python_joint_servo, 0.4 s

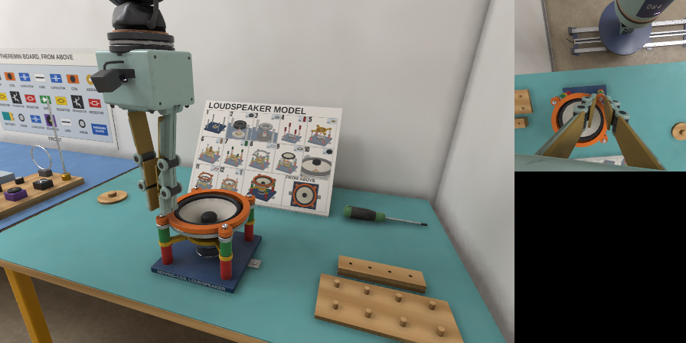R joints 32 18 132 0 30 161, 472 -273 151, 0 0 -100, 22 97 0, 21. Torso joints 19. Camera 96 -565 375, 89 27 -36, 30 -95 2
arm.servo_j([0.553, 0.311, 2.300, -0.001, 0.527, 2.817])
arm.gripper.move(0.021)
torso.move(0.019)

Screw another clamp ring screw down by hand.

arm.servo_j([0.562, 0.317, 2.260, 0.001, 0.561, 2.270])
arm.gripper.move(0.018)
